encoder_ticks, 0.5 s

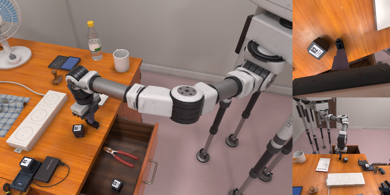R joints -11 100 99 70 77 86 0, 816 -253 791, 0 0 -100, -85 -53 0, 0. Torso joints 496. Camera 887 336 1486, -34 -61 -72, -87 49 -1
1925,3188,3172,2844,2929,3022,2048,0,496

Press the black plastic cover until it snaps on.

1931,3164,3188,2837,2944,3002,2051,0,495
